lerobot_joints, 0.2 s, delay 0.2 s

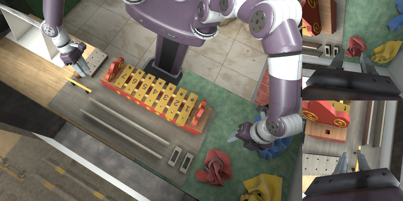R joints 17 31 30 86 46 42 14, 487 -204 928, 14 46 -88, 91 30 30, 30. L joints 42 41 12 69 5 54 -44, 458 519 1007, 10 -1 -99, -1 100 -1, 50. Torso joints 734. Base. Camera 716 249 1675, -33 -14 -93, -50 87 5
{"right_j1.pos": 16.6, "right_j2.pos": 31.4, "right_j3.pos": 30.3, "right_j4.pos": 86.5, "right_j5.pos": 45.8, "right_j6.pos": 41.7, "right_j7.pos": 13.9, "right_grip.pos": 32, "left_j1.pos": 41.5, "left_j2.pos": 40.8, "left_j3.pos": 12.0, "left_j4.pos": 69.4, "left_j5.pos": 5.1, "left_j6.pos": 53.7, "left_j7.pos": -43.9, "left_grip.pos": 53, "t1.pos": 733.6, "forward.pos": 0.0, "left.pos": 0.0, "turn_left.pos": 0.0}

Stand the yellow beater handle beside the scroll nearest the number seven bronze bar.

{"right_j1.pos": 19.7, "right_j2.pos": 44.5, "right_j3.pos": 29.2, "right_j4.pos": 75.1, "right_j5.pos": 56.1, "right_j6.pos": 41.8, "right_j7.pos": 18.7, "right_grip.pos": 32, "left_j1.pos": 41.6, "left_j2.pos": 40.8, "left_j3.pos": 12.0, "left_j4.pos": 69.4, "left_j5.pos": 5.1, "left_j6.pos": 53.7, "left_j7.pos": -44.0, "left_grip.pos": 53, "t1.pos": 733.6, "forward.pos": -0.1, "left.pos": 0.1, "turn_left.pos": 0.0}
